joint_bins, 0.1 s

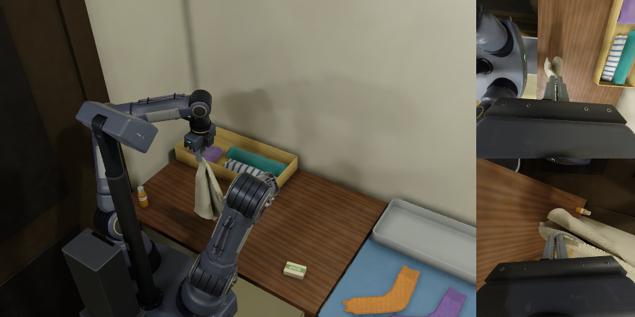R joints -14 10 -7 122 37 50 -37, 350 -46 196, 1 72 -69, -33 65 68, 4. L joints -9 22 48 83 -31 105 -33, 354 58 350, 0 13 -99, 100 0 0, 3. Torso joints 492. Base. Camera -607 -828 1376, 62 47 -63, 57 -82 -5

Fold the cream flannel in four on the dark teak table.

130 130 128 128 132 129 118 70 125 130 127 125 126 131 129 0 128 128 128 128
